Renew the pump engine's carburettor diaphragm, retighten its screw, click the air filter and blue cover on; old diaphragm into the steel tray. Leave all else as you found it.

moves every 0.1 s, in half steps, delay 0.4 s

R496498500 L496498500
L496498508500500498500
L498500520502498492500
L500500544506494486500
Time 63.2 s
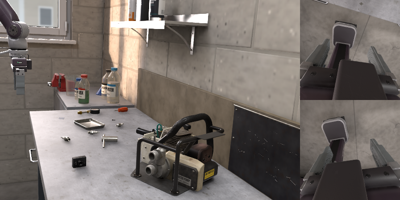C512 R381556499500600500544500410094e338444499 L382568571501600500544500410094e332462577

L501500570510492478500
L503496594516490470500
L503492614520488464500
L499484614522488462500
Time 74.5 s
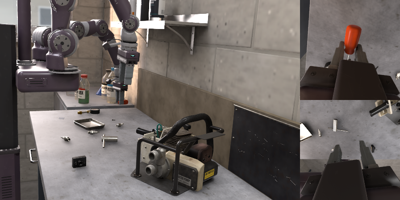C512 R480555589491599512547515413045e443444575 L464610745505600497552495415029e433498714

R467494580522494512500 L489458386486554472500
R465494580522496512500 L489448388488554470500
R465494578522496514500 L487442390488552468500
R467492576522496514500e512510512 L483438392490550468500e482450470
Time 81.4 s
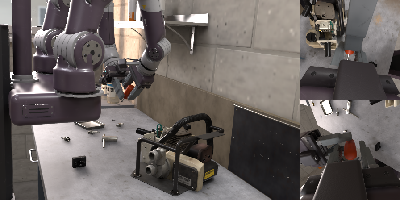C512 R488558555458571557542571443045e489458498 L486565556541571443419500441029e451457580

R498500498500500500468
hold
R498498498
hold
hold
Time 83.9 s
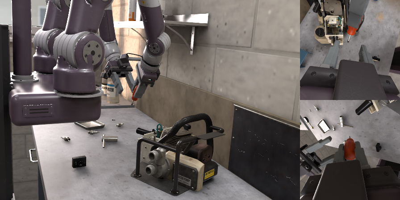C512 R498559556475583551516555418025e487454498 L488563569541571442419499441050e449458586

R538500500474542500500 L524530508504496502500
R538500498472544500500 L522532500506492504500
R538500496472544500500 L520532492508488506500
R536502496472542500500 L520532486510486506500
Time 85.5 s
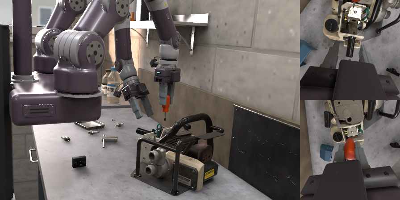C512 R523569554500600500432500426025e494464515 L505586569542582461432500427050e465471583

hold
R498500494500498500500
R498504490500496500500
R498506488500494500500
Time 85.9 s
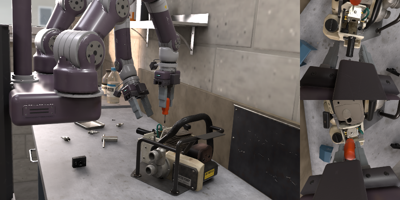C512 R523570554500600500432500426025e494464515 L505586569542582461432500427050e465471583

R498508486500492500500
R498508490
R498506494
hold
R498502498
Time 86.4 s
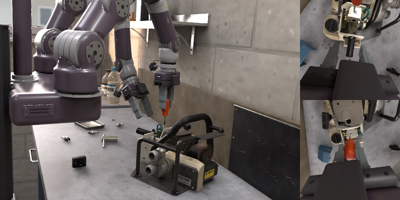C512 R523572553500600500435500424025e494464515 L505586569542582461432500427050e465471583

hold
R498500498502498500500
hold
R498500498500500500500
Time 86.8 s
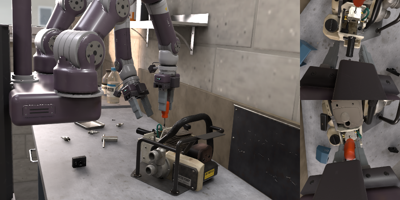C512 R523573552500600499436500423025e494465515 L504586569542582461432500427050e465471583

hold
hold
hold
hold
R498502496
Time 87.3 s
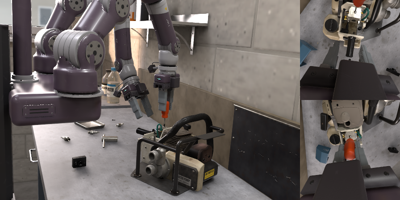C512 R523573552500600500437500423025e494465515 L505586569542582461432500427050e465471583

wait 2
R496502496
hold
R496502494
hold
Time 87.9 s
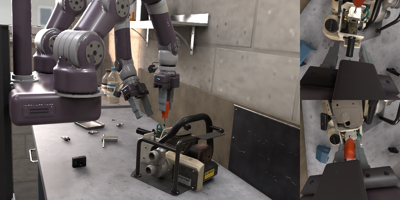C512 R523573552500600500437500423025e494465515 L504586569542582461432500427050e465471583

R496502494
hold
R496502494
hold
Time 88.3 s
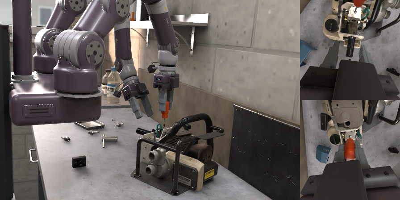C512 R523573552501600500437501423025e494464514 L504586569542582461432500427050e465471583

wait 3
R498502496
hold
hold
R498502496
R500502498
hold
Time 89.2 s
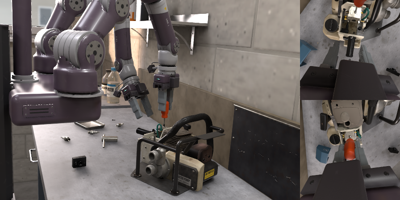C512 R523573552500600500437501423025e494464514 L504586569542582461432500427050e465471583

hold
R500502498
hold
R500502500
R502502500
hold
R502502500
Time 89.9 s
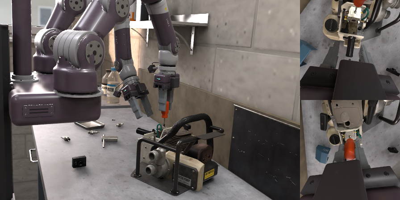C512 R523573552500600500437500423025e494465515 L504586569542582461432500427050e465471583

hold
R500502500
R500502500
hold
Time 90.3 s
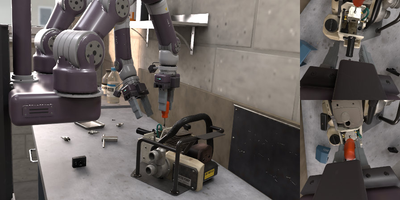C512 R523573552500600500437499423025e495465515 L504586569542582461432500427050e465471583

R502502500
R502502502
hold
hold
hold
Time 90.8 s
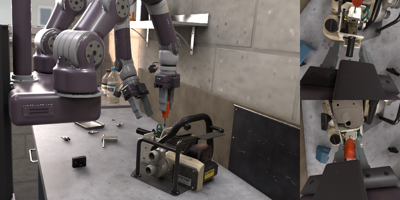C512 R523573552500600500437499423025e495465515 L504586569542582461432500427050e465471583

hold
R498502498
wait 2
R498502496
hold
R496502496
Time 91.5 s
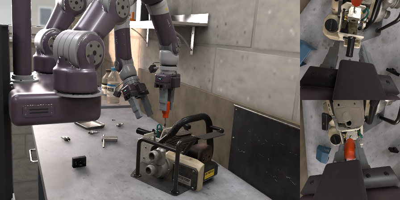C512 R523573552500600500437500423025e495465515 L504586569542582461432500427050e465471583

hold
R496502494
hold
R496502494
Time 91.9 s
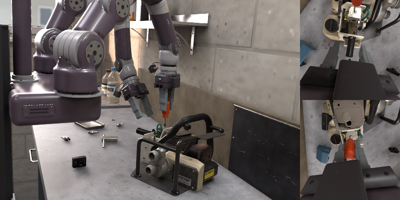C512 R523573552500600500437500423025e495465515 L505586569542582461432500427050e465471583

hold
R496502494
hold
R496502494
hold
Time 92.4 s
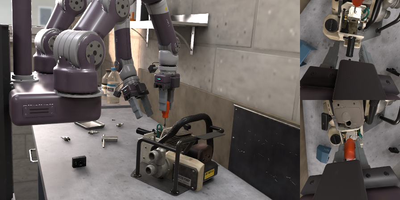C512 R523573552501600500437501423025e494465515 L504586569542582461432500427050e465471583

R496502494
hold
R496502494
R494502494
hold
R496500494
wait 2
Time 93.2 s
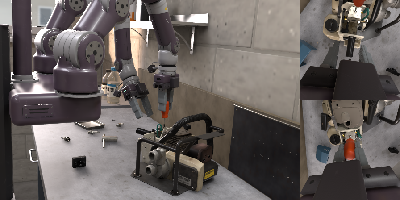C512 R523573552500600500437501423025e494464514 L504586569542582461432500427050e465471583

R496502494498502502500
R498502496498504502500
R498502498500506502500
R500500500500508500500
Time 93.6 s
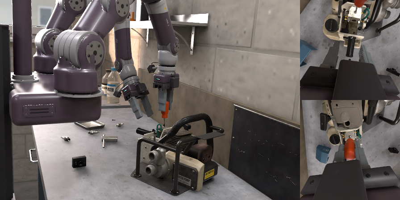C512 R523573551501600501437501423025e494464514 L505586569542582461432500427050e465471583

hold
R500500498500502500500
hold
hold
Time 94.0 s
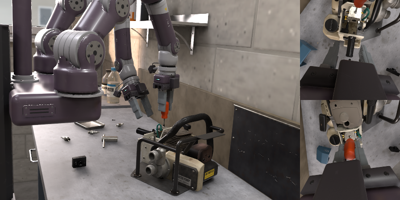C512 R523573551500600500433500426025e494465515 L505586569542582461432500427050e465471583

R500502498
R500502498500494498500
R500502498500454498500
R500502498500412500500
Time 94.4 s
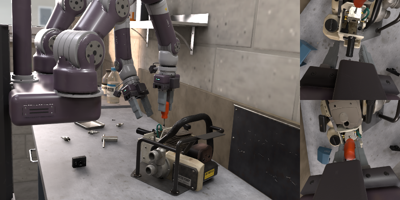C512 R523573552500600500433500426025e495465515 L504586569542582461432500427050e465471583

R500502498500394500500
R500502498500390500500
R500502498500390500500
R500502498500390500500
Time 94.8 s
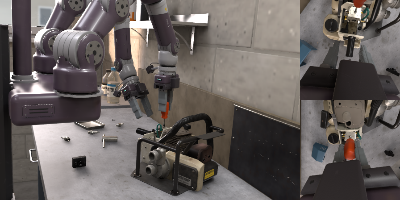C512 R523573552500600500461500408025e495465515 L504586569542582461432500427050e465471583

R500502500502392498500
R498502500502390498500
R500502500500390498500
R500502500500390500500
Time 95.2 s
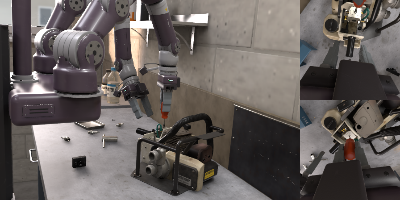C512 R523573551499600500541500409025e495465515 L504586569542582461432500427050e465471583

R500502500500390500500
R498502500502390500500
R498504498502390500500
R498504498502390500500
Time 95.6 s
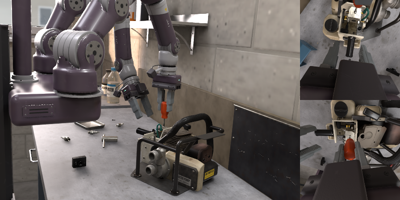C512 R523573551499600499595500469025e495465515 L504586569542582461432500427050e465471583

R498504498500392500500
R498504500500390500500
R498504498500390500500
R498504498502390500500
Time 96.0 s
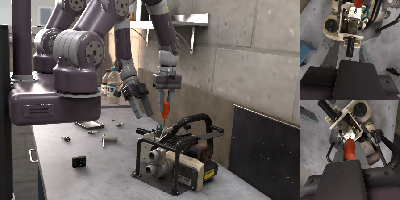C512 R523573551499600500587501549025e495465515 L504586569542582461432500427050e465471583

R498504498502390500500
R498504498500390500500
R498504498500390500500
R498504498500398500500
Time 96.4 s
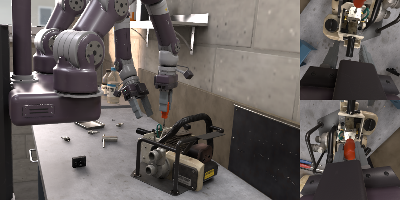C512 R523573552500600500523501597025e495465515 L504586569542582461432500427050e465471583

R498504498502436500500
R498504498502476500500
hold
hold
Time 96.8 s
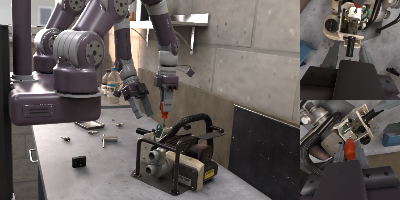C512 R523573552500600499446501584025e494465515 L504586569542582461432500427050e465471583

R500498500
R500492500500508500500
R500492500500546500500
R498494498500586500500
R498498496500604500500
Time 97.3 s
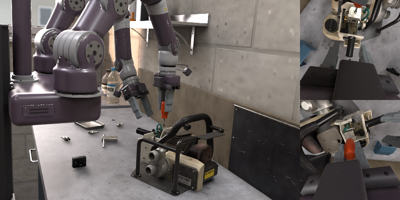C512 R523573551500600500437500578025e494465514 L504586569542582461432500427050e465472583

R498498496500608500500
R498498498500608500500
R498498498500608500500
R498498498500608500500
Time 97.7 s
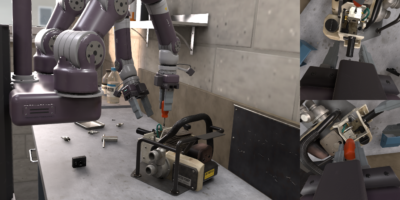C512 R523573552500600500477500597025e494465514 L505586569542582461432500427050e465471582

R498498498500610500500
R498498498500608500500
R498498498500608500500
R498498498500608500500
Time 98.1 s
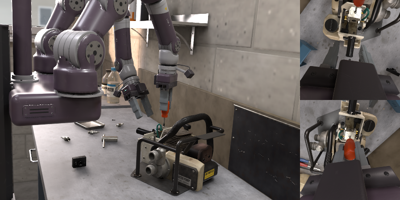C512 R523573552499600500556500583025e494465514 L505586569542582461432500427050e465471583

R498498498500608500500
R498498498500608500500
R500498498500608500500
R500498498500608500500
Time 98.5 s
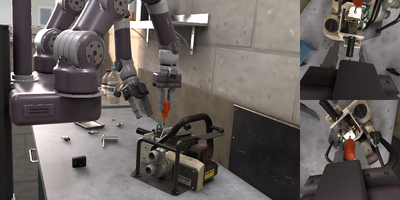C512 R523572552500600500599500515025e494465514 L504586569542582461432500427050e465471583

R498500498502608500500
R498498498502608498500
R498498496500608500500
R498498496500610500500
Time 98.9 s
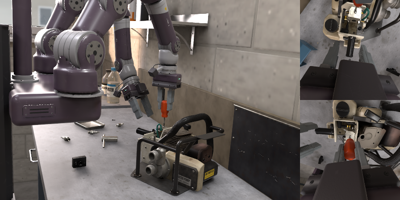C512 R523572552500600500578500438025e494465514 L505586569542582461432500427050e465471583

R500498498500608500500
R500498500502608500500
R498498498502608500500
R498498496500608500500
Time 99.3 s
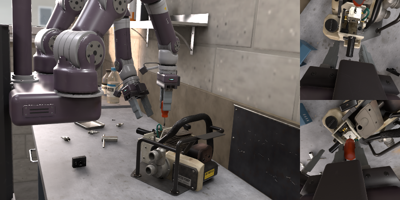C512 R523573552500600500507500400025e494465514 L504586569542582461432500427050e465471583

R498498496500608500500
R498498498500610500500
R498498498500608498500
R498500498500608498500
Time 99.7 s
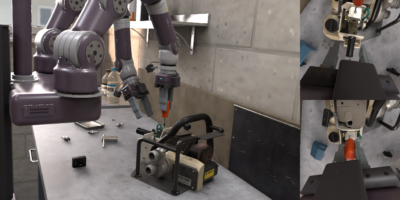C512 R523572552500600500431500427025e494465514 L505586569542582461432500427050e465471583

R498500498500602500500
R498504498500564500500
R500508498500514500500
R500506498500456500500
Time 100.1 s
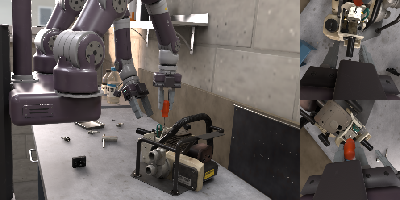C512 R523572552500600500400500501025e494465514 L505586569542582461432500427050e465471583

R500506498500412500500
R500506498500394500500 L500500498
R500506498500390500500
R500506498502388500500
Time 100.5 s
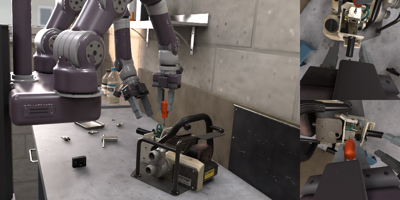C512 R523573552500600500406500533025e494466514 L504586569542582461432500427050e465471583

R500506498502388500500
R500506498500390498500
R500506498500390498500
R500506498500388500500
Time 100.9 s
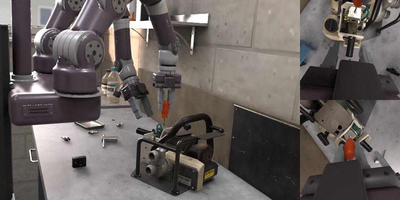C512 R523573552500600500410499457025e494466514 L504586569542582461432500427050e466472583

R502506498500388500500
R500506500500390498500
R500506500502388498500
R500506500502388500500
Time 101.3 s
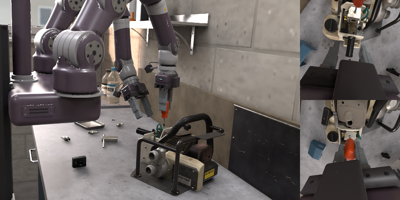C512 R523573552500600500471500404025e494466514 L504586569542582461432500427050e465472583

R500506500502390500500
R500506500502388498500
R500506500502388498500
R500506500500388498500
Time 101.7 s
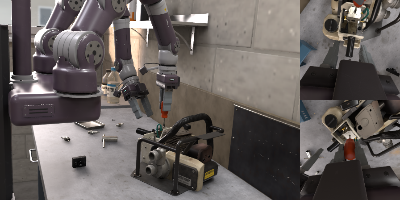C512 R523573552499600500551500414025e494466514 L504586569542582461432500427050e466472583

R500506500500390500500
R500506500502390500500
R498506500502388500500
R498506500502390498500
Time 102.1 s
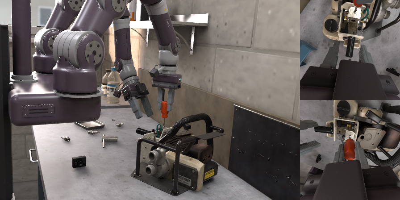C512 R523573551499600500598500479025e494466514 L504586569542582461432500427050e466472583

R498506500502390500500
R498508500500388500500
R498508500500388500500
R498508498502388500500
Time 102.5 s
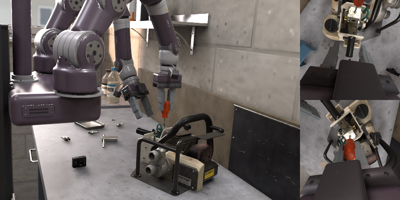C512 R523573551500600499582501558025e494466514 L504586569542582461432500427050e466472583

R498508498502390502500
R498508498500390500500
R498508498500396500500
R498508498500434500500
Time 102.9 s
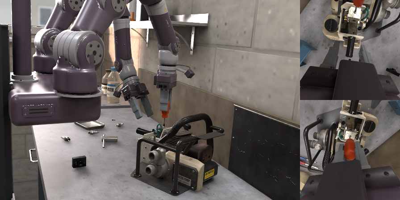C512 R523573552500600499512501599025e494466514 L504586569542582461432500427050e466472583

R498508498502476500500
Re510496512
R498508498500498502500
Re508494510
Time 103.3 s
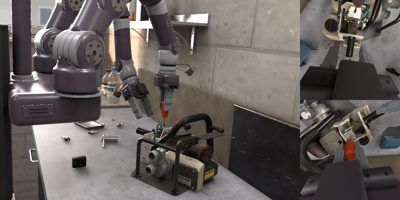C512 R523573552500600499441501581025e494466514 L504586569542582461432500427050e465472583

R498508498500498500500
hold
R498506498
R498502498
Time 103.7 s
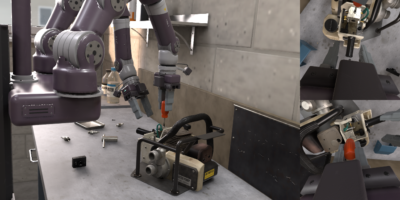C512 R523573552500600499438500578025e494466514 L504586569542582461432500427050e466472583

R498496498500506500500
R498496498500544500500
R498496498502586500500
R498496498502604500500
